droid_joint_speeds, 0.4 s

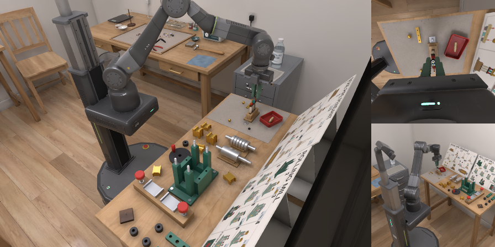R joints -24 52 56 0 72 -57, 669 194 115, 0 0 -100, 99 -16 0, 11. Torso joints 413. Base. Camera 900 -751 753, -42 64 -64, 87 49 -7

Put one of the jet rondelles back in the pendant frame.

[0.00, 0.02, 0.02, 0.00, -0.05, 0.00, 1.00, 0.000, 0.000, 0.000, 0.000]
